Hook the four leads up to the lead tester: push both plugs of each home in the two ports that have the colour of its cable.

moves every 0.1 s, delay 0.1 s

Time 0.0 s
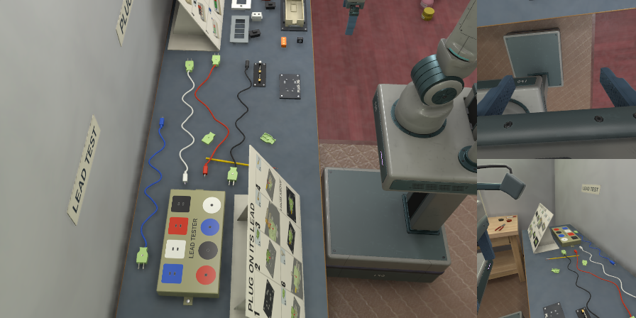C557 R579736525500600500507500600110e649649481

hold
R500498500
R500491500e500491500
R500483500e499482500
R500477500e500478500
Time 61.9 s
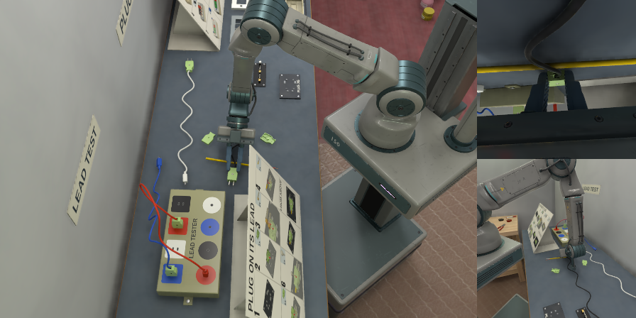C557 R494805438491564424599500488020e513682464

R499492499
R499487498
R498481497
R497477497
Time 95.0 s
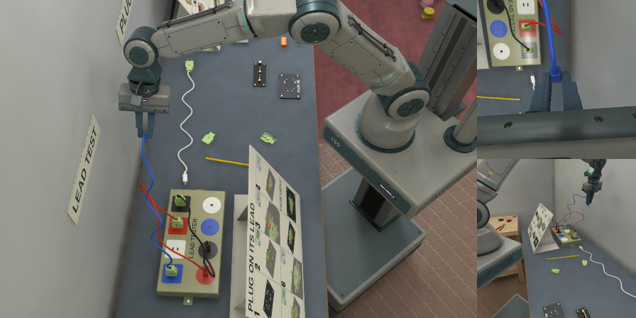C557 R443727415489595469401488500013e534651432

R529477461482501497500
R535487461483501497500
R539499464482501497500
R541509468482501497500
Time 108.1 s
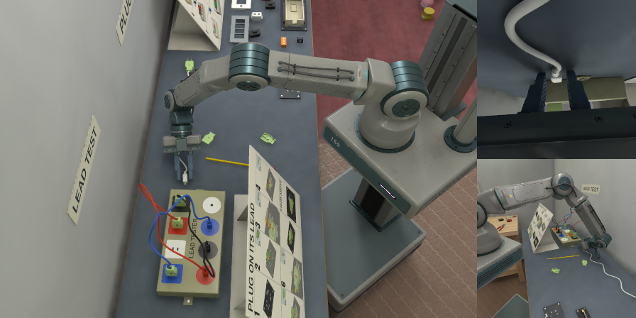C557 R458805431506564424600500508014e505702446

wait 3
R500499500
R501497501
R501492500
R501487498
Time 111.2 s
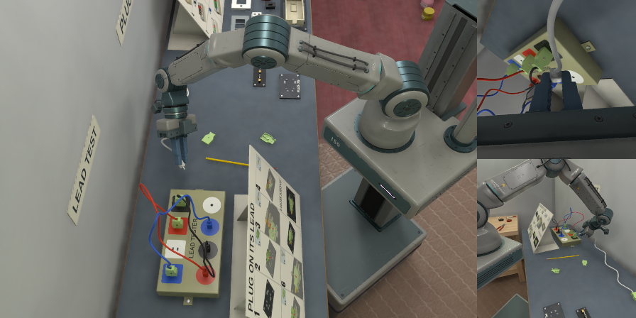C557 R458778428508573432560551561013e513678441

R503490495501487513500
R504491494501486513500
R504492493501487513500
R506494493501487513500e507488493
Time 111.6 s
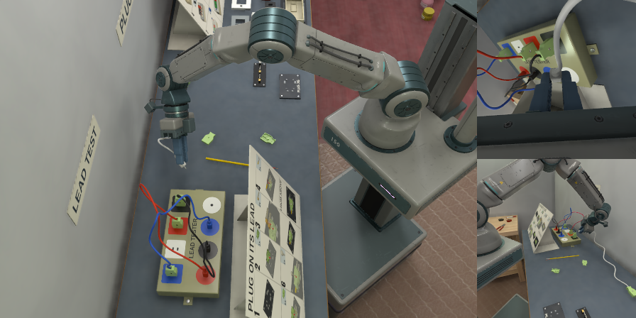C557 R460774426507575434536559572013e516673440

R507496493501487513500
R508498492501487513500
R508500492501487514500
R509501491501486514500
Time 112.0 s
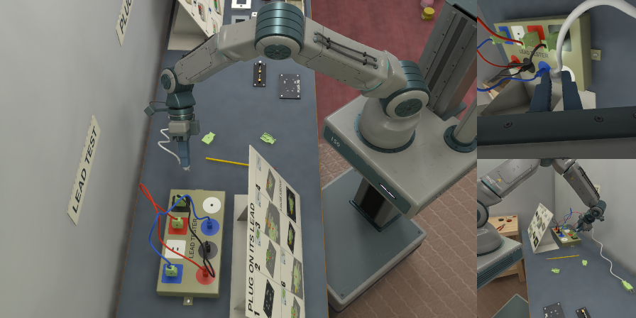C557 R463773422505577437509563577013e519668438

R508502491501487513500
R508503492501487513500
R508504493501487513500
R508504493501487513500
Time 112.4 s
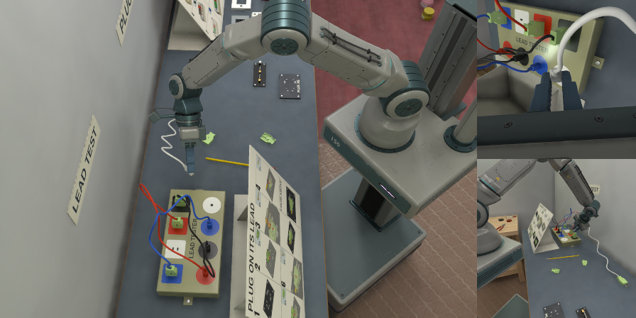C557 R466774419502579438480561577013e522664437

R508505492500487513500
R507505493501487513500
R507505493501487513500
R507506493501487514500
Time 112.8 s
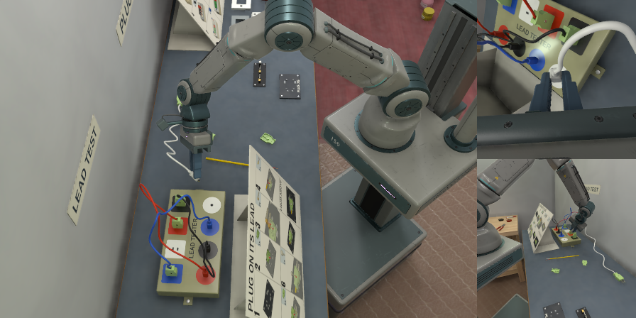C557 R469776415498580439454553571013e524661438

R508507493501487514500
R507507494501486513500
R506507493501486513500
R507508493501487513500
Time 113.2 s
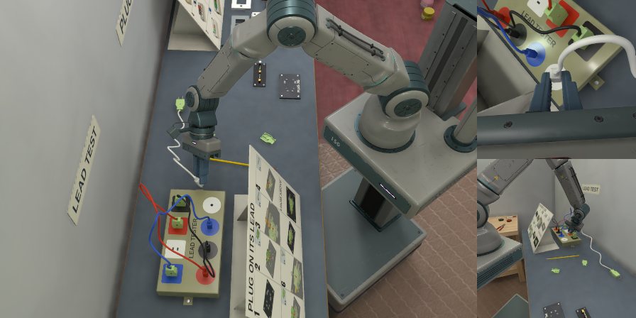C557 R472779412494580440431541560013e525660439

R507507494501487513500e500500502
R507507494501487514500e499501503
R506508494501487514500e498502505
R506509495501487513500e497504507
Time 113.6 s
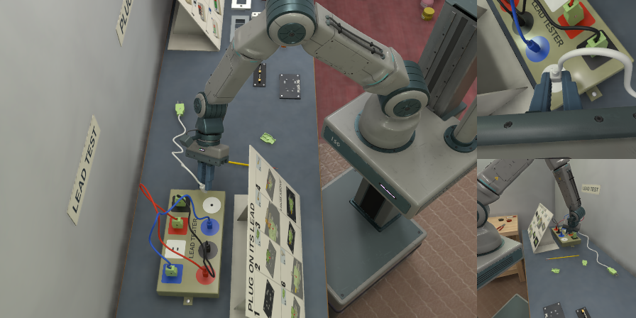C557 R475782409490579439414524545013e525660441

R505510495501487513500e496505507
R506511494500488513500e495506507
R506512494500489511500e495507506
R505512495501492508500e495508505
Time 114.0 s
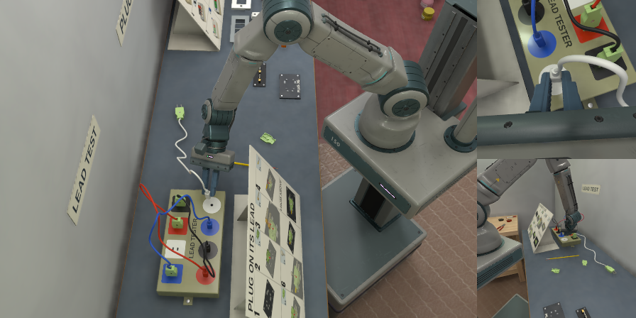C557 R478787407487577438404506528013e523662444

R504510496501495504500
R503507498500498502500
R501504498
hold
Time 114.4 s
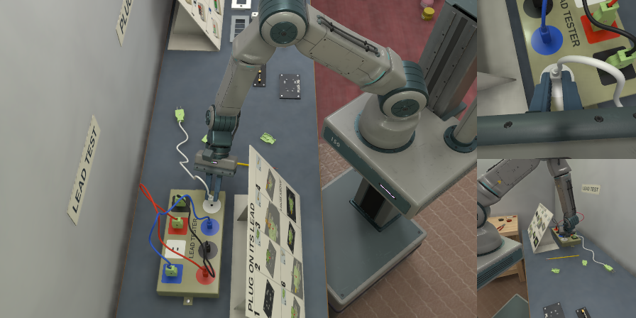C557 R479791406486577437402500522013e521665445

hold
hold
hold
hold
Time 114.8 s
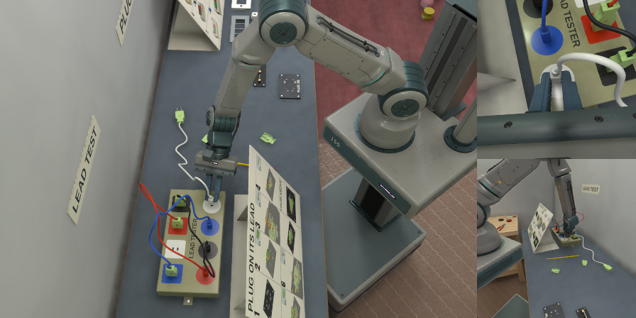C557 R479791405486577437402500522013e521665445

R500500501
R501502501
R501504501
R500505500
R500507500500499501500
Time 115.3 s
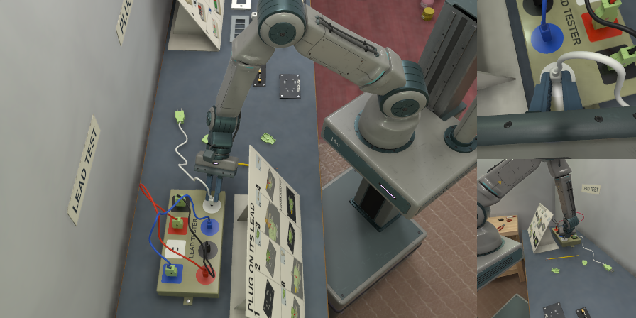C557 R480792406486577437402500522013e521666446

R500508500501499501500
R500509500
R500511500503500500500
R500514500503500499500
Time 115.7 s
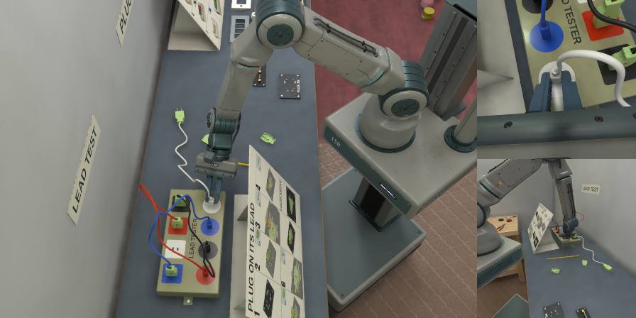C557 R479794406486576437402499521013e519667446

R500515499503500499500
R500514499503500499500
R500515499504500499500
hold
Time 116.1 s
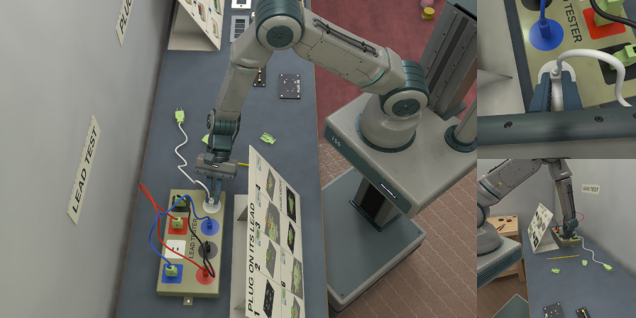C557 R479795405486577438402499521013e519668446

hold
R500510500503500499500
R500505500501500500500
R500501501
R500498501500500500500
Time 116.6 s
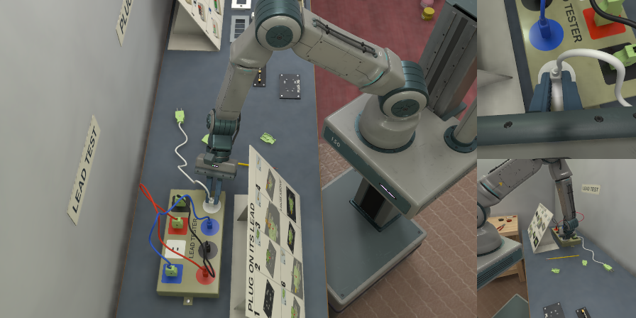C557 R479795405486577437402499521013e519668446

hold
hold
R500498501500500500518
hold
hold
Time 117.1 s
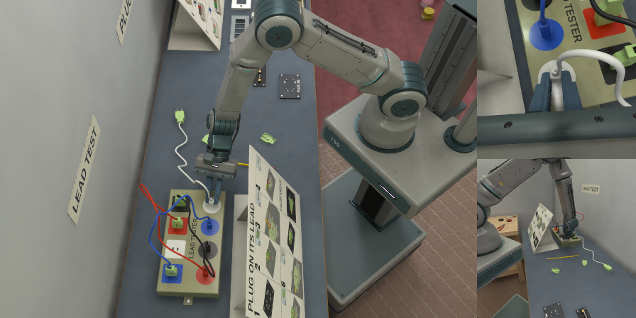C557 R479795405486577438402499521013e519668446

hold
hold
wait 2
R501497502
R502493506
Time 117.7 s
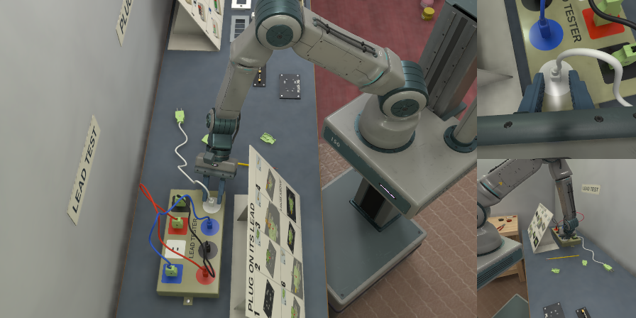C557 R479794406486577437402499521031e519667446

R503485512
R503478517
R504472521501500500500
R503470524503499500500
